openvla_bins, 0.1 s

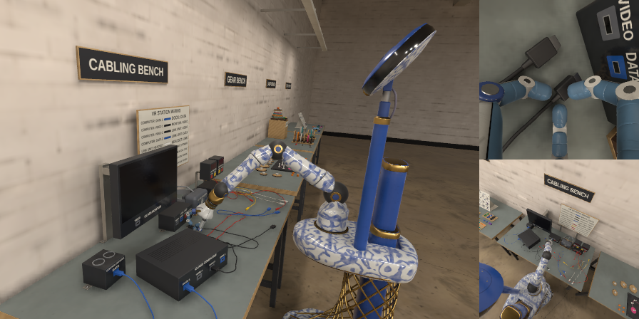R -231 337 1458, -58 76 28, -26 -50 83, 22, tips 0 -18 132, 17 10 132, -16 10 132. Base. Camera 702, 6 -97 -24

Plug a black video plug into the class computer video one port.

128 127 128 128 128 128 25 128 128 128 128 128 128 128 128 128 128 128 128
